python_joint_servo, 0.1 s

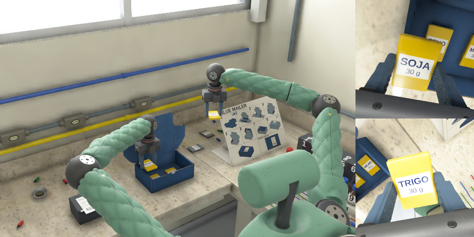R joints 123 49 -109 87 -70 98 -120, 832 -375 313, 0 0 -100, -42 -91 0, 54. L joints 107 18 -107 80 108 -82 59, 878 -32 123, 0 1 -100, 0 -100 -1, 54. Torso joints 611. Base. Camera -460 704 1121, 74 -50 -45, -56 -83 1
right.servo_j([2.147, 0.859, -1.898, 1.515, -1.223, 1.706, -2.087])
right.gripper.move(0.054)
left.servo_j([1.871, 0.311, -1.860, 1.395, 1.879, -1.435, 1.027])
left.gripper.move(0.054)
torso.move(0.611)
base.move(0.000, 0.000, 0.000)

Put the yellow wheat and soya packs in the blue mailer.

right.servo_j([2.148, 0.857, -1.897, 1.515, -1.223, 1.707, -2.086])
right.gripper.move(0.050)
left.servo_j([1.843, 0.241, -1.865, 1.341, 1.871, -1.411, 1.044])
left.gripper.move(0.050)
torso.move(0.610)
